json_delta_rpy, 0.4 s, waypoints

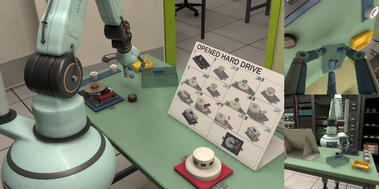R 483 83 87, 45 8 -89, 88 12 45, 31, tips 0 -24 147, 21 12 147, -20 12 147. Base. Camera -576 -669 748, 71 48 -51, 53 -85 -6

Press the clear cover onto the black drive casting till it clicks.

{"arm": {"position": {"x": 54.7, "y": -28.3, "z": 8.9}, "rotation": {"roll": -5.9, "pitch": 17.3, "yaw": 13.8}, "thumb": {"thumb_x": 0.0, "thumb_y": -0.1, "thumb_z": 0.0}, "index": {"index_x": 0.1, "index_y": 0.1, "index_z": 0.0}, "middle": {"middle_x": -0.1, "middle_y": 0.1, "middle_z": 0.0}}}
